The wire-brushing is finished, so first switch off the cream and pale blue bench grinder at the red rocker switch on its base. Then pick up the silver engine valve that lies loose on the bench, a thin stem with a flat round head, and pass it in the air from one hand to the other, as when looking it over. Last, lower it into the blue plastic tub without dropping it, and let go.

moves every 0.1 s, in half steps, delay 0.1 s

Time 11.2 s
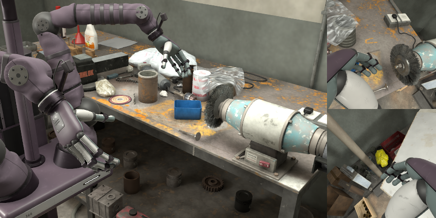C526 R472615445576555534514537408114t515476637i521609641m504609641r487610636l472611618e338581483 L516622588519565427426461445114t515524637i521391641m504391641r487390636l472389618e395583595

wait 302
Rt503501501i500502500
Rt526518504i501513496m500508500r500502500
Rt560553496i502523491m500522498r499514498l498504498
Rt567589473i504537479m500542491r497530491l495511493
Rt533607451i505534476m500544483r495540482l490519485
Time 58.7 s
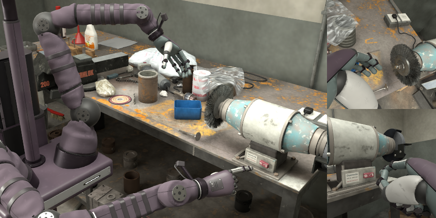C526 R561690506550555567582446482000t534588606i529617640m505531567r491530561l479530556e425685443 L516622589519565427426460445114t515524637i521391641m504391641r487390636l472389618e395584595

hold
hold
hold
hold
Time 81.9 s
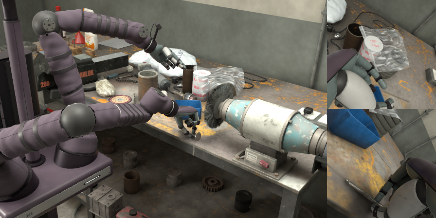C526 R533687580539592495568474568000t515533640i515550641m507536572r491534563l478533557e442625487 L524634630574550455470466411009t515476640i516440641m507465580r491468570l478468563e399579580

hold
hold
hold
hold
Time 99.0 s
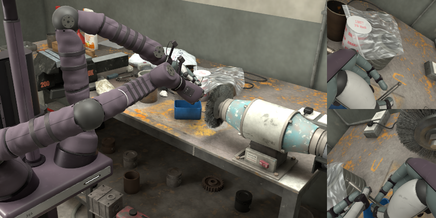C526 R538657615517550585586534463000t515532639i515549641m507536569r491535561l478534554e445630505 L541649619574550455470466411004t515473640i515443641m507464573r491467566l477467559e417575581

Lm499500503r500501502
hold
Lm500500503l500501500
Lm500500502
hold
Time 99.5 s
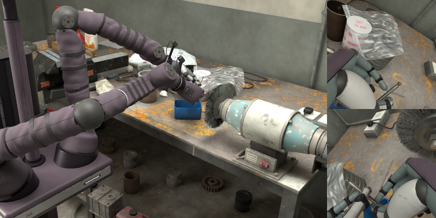C526 R538657615517550585586534463000t515532639i515549641m507536569r491535561l478534554e445630505 L541649619574550455470466411004t515472640i515443641m507464578r491468570l477469562e417575581

Lm500501502
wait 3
L500498498
hold
hold
L498498500
hold
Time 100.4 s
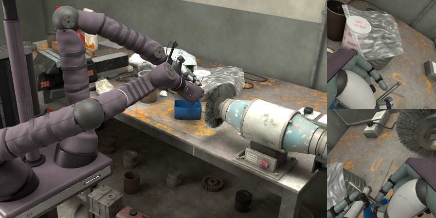C526 R538657615517550585586534463000t515532639i515549641m507536569r491535561l478534554e445630505 L541649619574550455470466411003t515472640i515443641m507465580r491468570l477469562e417575581

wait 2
Lt500495500i500506500
hold
Lt500495500i500506500
Lt500496500i500506499
Lt500499499i500503498
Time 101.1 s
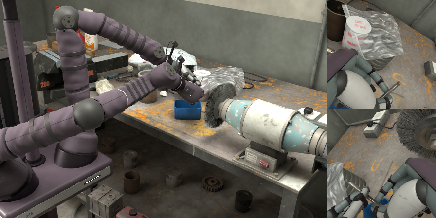C526 R538657615517550585586534463000t515532639i515549641m507536569r491535561l478534554e445630505 L541649620574550455470466411000t515468640i515448641m507465580r491468570l477469562e417575581

Lt500496498i500505497m500500497r500499498l500499498
Li501504498m500500496r500500496l500499497
Lt501494499i501505499m500500496r500500496
Lm500500496r500500496l500499497
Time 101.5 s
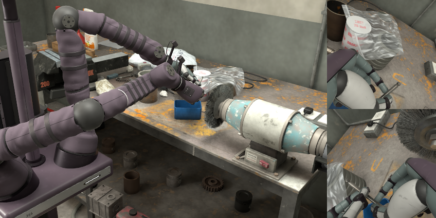C526 R538657615517550585586534463000t515532639i515549641m507536569r491535561l478534554e445630505 L541649620574550455470466411000t515468639i515450640m507465578r491467568l477468561e417575581

hold
Lt500495499m500500496r500499498l500499497
hold
Lt500493498i501506497m500499498r500499499
Lt501489497i502510495m500499498r500499498l500500499
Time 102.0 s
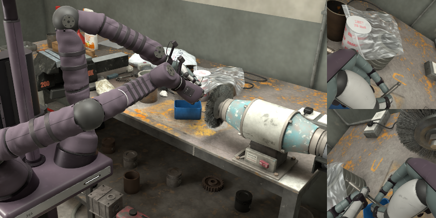C526 R538657615517550585586534463000t515532639i515549641m507536569r491535561l478534554e445630505 L541649620574550455470466411000t515468640i515450641m507465572r491467563l477467556e417575581

Lt501487496i502512494m500499497r500499497l500499498
Lm500500496r500499497l500499497
Lm500499497r500499497
Lm500499497r500499498l500499498
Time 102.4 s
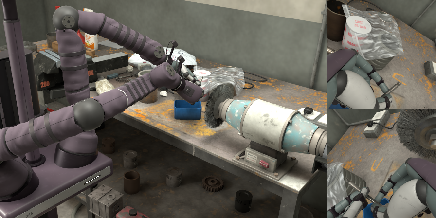C526 R538657615517550585586534463000t515532639i515549641m507536569r491535561l478534554e445630505 L541649619574550455470466411000t515467639i516451640m507464569r491465560l477466554e417575581

hold
hold
Rt500503500i501497499 Li501512495r500499499
Rt499500500i500499500
Rt500498500i500502500
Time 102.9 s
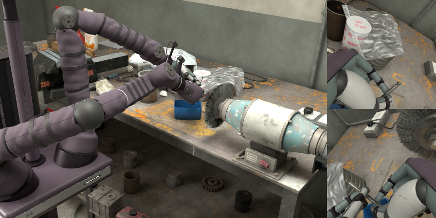C526 R538657615517550585586534463000t515532640i515550641m507536569r491535561l478534554e445630505 L541649619574550455470466411000t515467639i515451640m507463566r491464558l477465552e417575581

Rt500496500i500504500
Rt501490499i500512499m500500502r500499502l500499502
Rt501479500i500521499m500498505r500498506l500498505
Rt500484500i500519500m500497505r500499507l500499506
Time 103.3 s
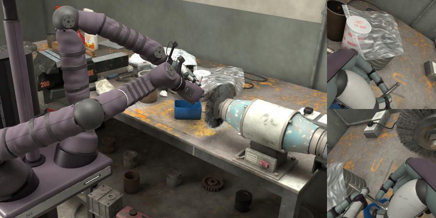C526 R538657615517550585586534463008t515524639i515558641m507536570r491534562l478533555e445630505 L541649620574550455470466411000t514467639i515450641m507463566r491464558l477465552e417575581

Ri500511500m499500507r500499506l500499505
Rm499501506l500499504
Rr500499502
Rm500500502
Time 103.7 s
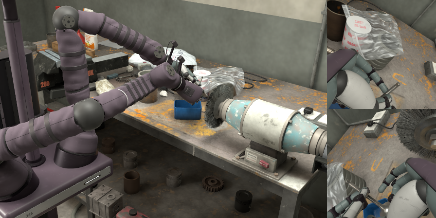C526 R538657615517550585586534463028t515511640i515573640m506535579r491532569l478532562e445630505 L541649619574550455470466411000t514467639i515450641m507463566r491464558l477465552e417575581

Rr500500501
hold
R496498499
R494494491
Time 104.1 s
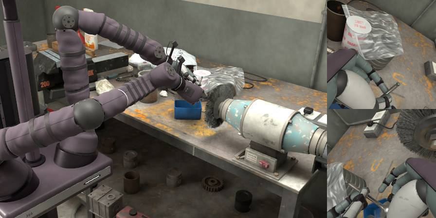C526 R538657615517550585586534463028t515511640i515573640m506535580r491532570l478531562e445630505 L541649620574550455470466411000t514467639i515450641m507463566r491464558l477465552e417575581

R493486481
R490478463
R485470448498500498500 L496498499500500502500
R476468429497502494500 L496498501505502505500
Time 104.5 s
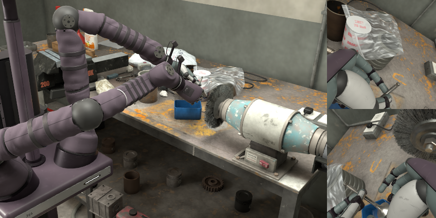C526 R537655612517550585586534463028t515511640i515573640m506535580r491532570l478531562e445628503 L541649620574550455470466411000t514467639i515450641m507463566r491464558l477465552e417575581

R468468416494504491500e474464415 L496498503510502512500
R456474404490506488500e465460402 L495498505515504520500
R446480395487508482500e457458398 L495500507521506529500
R439484389484510478500e446454395 L493502509526508534500
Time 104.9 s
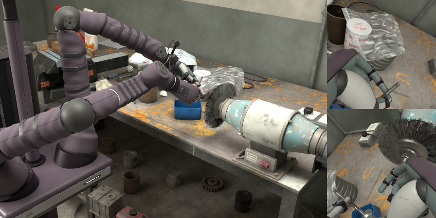C526 R533651598522552583587528459028t515511640i515573640m506535580r491532570l478531562e441623490 L540649620569558457471468410000t514467639i515450641m507463566r491464558l477465552e419575578

R434486385482510477500e440458396 L494502511529508538500
R434488385482510477500e435460401 L494502511531508537500
R432488386482512475500 L496502511531508537500
R435490389484510476500 L495502509531508537500t503488496i502512495
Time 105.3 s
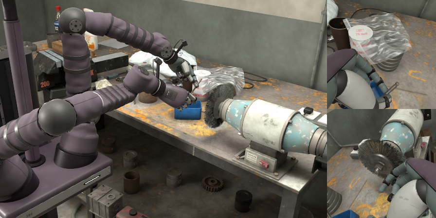C526 R523649580534556576587512452028t515511640i515573640m506535580r491532570l478531562e432616473 L539651622554577465472477407000t514467639i515450641m507463566r491464558l477465552e425575571

R438490395484510476500 L495502509531508539500
R446492410487508480500 L495502509531508539500
R458494428487508484500 L495504509531508539500
R470494452 L495506509531508537500
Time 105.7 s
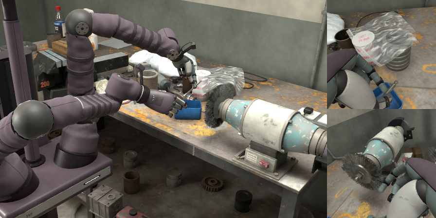C526 R515648563546557568584497446028t515511640i515573640m506535580r491532570l478531562e420611460 L538653624534591477471487405000t515466639i515450641m507463566r491464558l477465552e432575567

R482496475495502495500 L495508507530508535500
L495512507528506532500
R495498497 L495516505523506527500
L497520505515504520500
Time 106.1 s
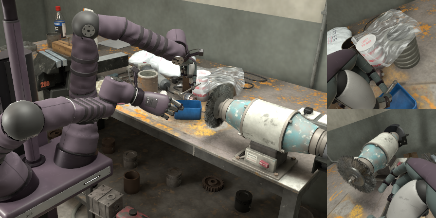C526 R512647558548557566583493445028t515511640i515573640m506535580r491532570l478531562e416609456 L536655626514599492469497405000t516466639i515450641m507463566r491464558l477465552e438576565

L496520503510504512500
L496516501505502507500
hold
hold
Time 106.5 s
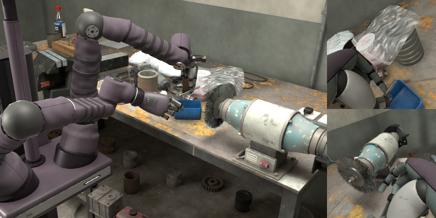C526 R512647558548558566583493445028t515511640i515573640m506535580r491532570l478531562e416609456 L536658627507600498467500405000t516466639i515450641m507463566r491464558l477465552e441576565

hold
hold
L496506501
L496516501500504500500
L498536500500506500500
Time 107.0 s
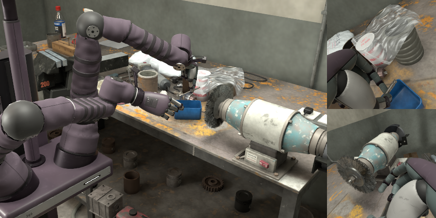C526 R512647558548558566583493445028t515511640i515573640m506535580r491532570l478531562e416609456 L536659627506600498467500405000t516466639i515450641m507463566r491464558l477465552e442576565

L498552498500510500500
L498562498500512500500
L498562498500512500500
L496554501
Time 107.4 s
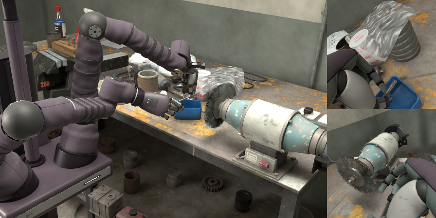C526 R512647558548558566583493445028t515511640i515573640m506535580r491532570l478531562e416609456 L536666627506600497463500407000t516466639i515450641m507463566r491464558l477465552e444576566

R496498499 L496544501e516502510
L496536501500502498500t501489497e510502512
L498530498e509500515
L496526499e508500513
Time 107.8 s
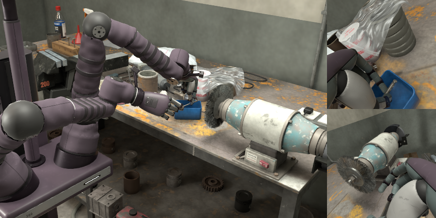C526 R512647558548558566583493445028t515511640i515573640m506535580r491532570l478531562e415609456 L536674627506600497460500408000t516466639i515450641m507463566r491464558l477465552e446577567

L498524498e508500513
L496518501e506502513
L498514500e504500513
Le502500510
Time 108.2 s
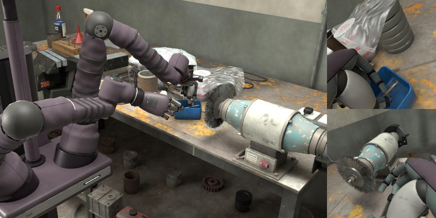C526 R512647558548558566583493445028t515511640i515573640m506535580r491532570l478531562e415609456 L536679627506600497460500409000t516466639i515450641m507463566r491464558l477465552e448577569

hold
hold
hold
hold
hold
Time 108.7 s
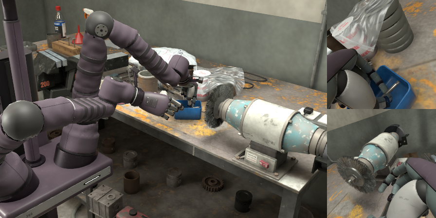C526 R512647558548558566583493445028t515511640i515573640m506535580r491532570l478531562e415609456 L536680627506600497460500408000t516466639i515450641m507463566r491464558l477465552e448577570

Lt500494498i501507497
Lt501500500i500501500
Lt500502500i500498500
Lt500504500i500496500
Li500496500
Li500496500m500500501r500500501
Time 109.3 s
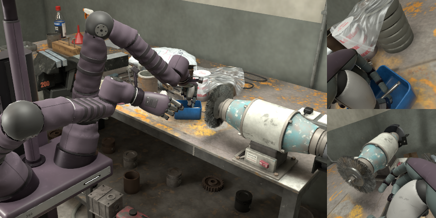C526 R512647558548558566583493445028t515511640i515573640m506535580r491532570l478531562e415609456 L536680627506600497460500408000t515470639i515447641m507463566r491464558l477465552e448577570

Li500498500m500501506r500502505l500502505
Lt500501500m500503509r500504508
Lm500502509r500504508l500502506
Lm500502505r500501506l500501505
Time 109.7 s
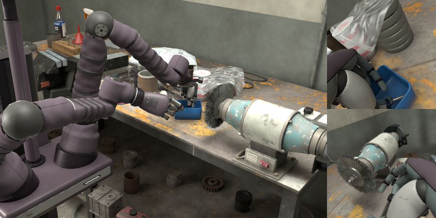C526 R512647558548558566583493445028t515511640i515573640m506535580r491532570l478531562e415609456 L536680627506600497460500408002t515471639i515444641m507465573r491467564l477467557e448577570

L496496501m499500503r500500504l500501505
L496494501m499500503r500500503l500501503
L496482501
L498464498m500499502
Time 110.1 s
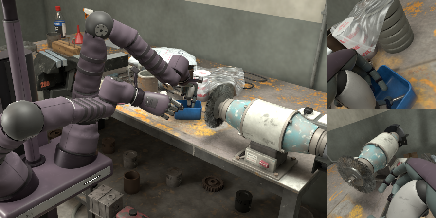C526 R512647558548558566583493445028t515511640i515573640m506535580r491532570l478531562e415609456 L536680627506600497460500408002t515472639i515444641m506466578r491468570l478468562e448577570

L498444498m500499502
L498428498
L496430499
L498440498
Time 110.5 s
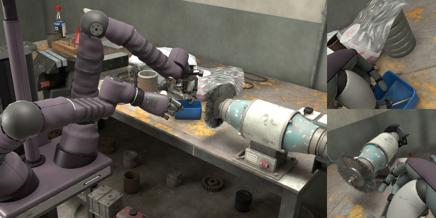C526 R512647558548558566583493445028t515511640i515573640m506535580r491532570l478531562e415609456 L536671627507600497460500409002t515472639i515444641m506465580r491468570l478468562e444576570

L498460500
L498478500
hold
hold
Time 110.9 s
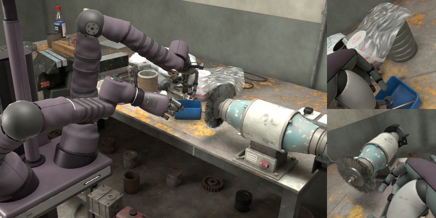C526 R512647558548558566583493445028t515511640i515573640m506535580r491532570l478531562e415609456 L536665627507600497460500408002t515472639i515444641m506465580r491468570l478468562e441575570

hold
L493494497499500496500t500506500i500495499
L489488496501500492500t500518500i500483499
L479480493499500484500t500523500i500478500
L472472490500500476500
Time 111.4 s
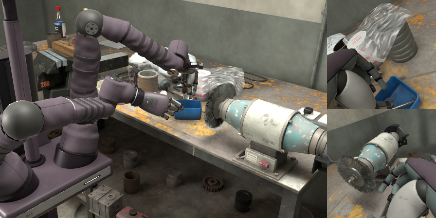C526 R512647558548558566583493445028t515511640i515573640m506535580r491532570l478531562e415609456 L536665627508600497460500409012t515478639i515437640m506465580r491468570l478468562e440575569

L462466488499500468500
L457458485497500460500
L451454484499500456500
L450454482498500454500
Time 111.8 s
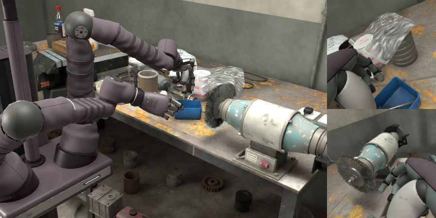C526 R512647558548558566583493445028t515511640i515573640m506535580r491532570l478531562e415609456 L532660625523597497460506409037t515496639i515421641m506465580r491468570l478468562e431576560

L450454482498500454500
L450456482496500454500
L452456482497500456500
L455458483497500458500
